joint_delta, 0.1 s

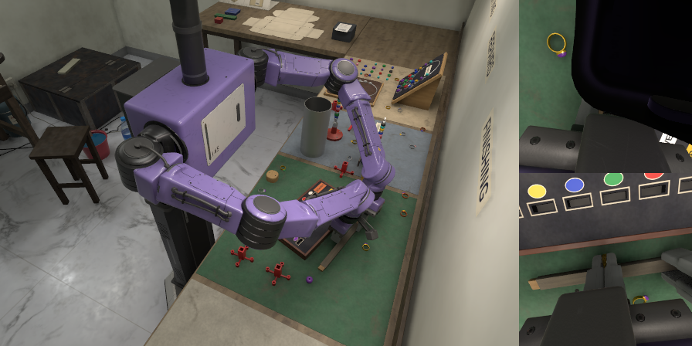R joints 82 2 70 69 -60 -81 -78, 474 55 27, -11 3 -99, 21 98 0, 5. L joints 81 38 70 86 -64 -65 -41, 512 138 17, -5 -26 -97, -98 21 0, 19. Torso joints 799. Base. Camera 563 -606 930, -34 62 -70, 88 47 -1

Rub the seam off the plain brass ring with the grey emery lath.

R498497500490500501493495 L500499500499500499500481
